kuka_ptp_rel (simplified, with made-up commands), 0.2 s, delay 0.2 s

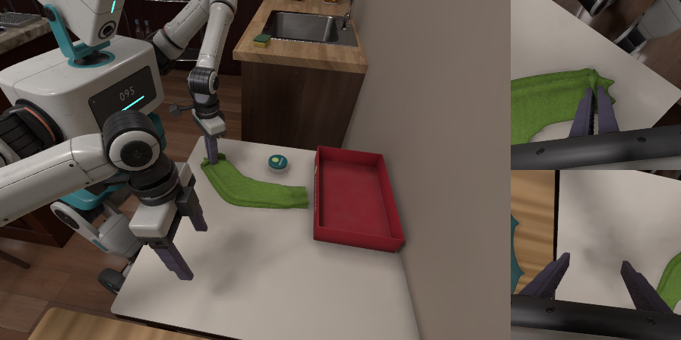R joints 114 52 -95 103 -78 93 -145, 478 -241 127, 17 5 -98, -28 96 0, 90. L joints 139 22 -129 129 -61 52 -43, 317 98 16, 3 -2 -100, -82 57 -3, 7. Torso joints 210. Base. Camera 673 -439 595, -26 67 -70, 92 40 4

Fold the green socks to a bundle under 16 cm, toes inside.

R: PTP_REL {A1 0.04, A2 0.09, A3 0.02, A4 0.11, A5 0.01, A6 0.00, A7 0.03}
L: PTP_REL {A1 -0.01, A2 -0.28, A3 2.79, A4 -4.43, A5 4.59, A6 5.12, A7 -2.96}
L: GRIP(8.0)
